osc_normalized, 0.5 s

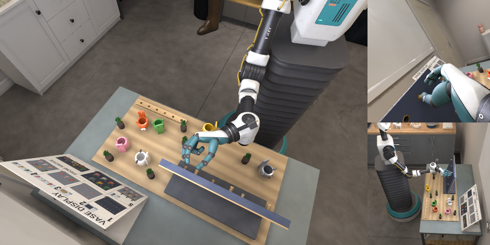R 632 -392 286, 93 -29 -23, -23 -94 25, 24, tips 15 28 124, 23 66 126, 7 67 125, -10 40 66, -21 39 59. Base. Camera 856 -375 914, -49 -10 -86, -19 98 -1

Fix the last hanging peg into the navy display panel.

[-0.090, 0.024, 0.018, 0.000, 0.000, 0.000, 0.46, 0.001, -0.011, 0.004, 0.000, 0.000, 0.000, 0.000, 0.000, 0.000, 0.000, 0.000, 0.000, 0.000, 0.000, 0.000, 0.000, 0.000, 0.000]
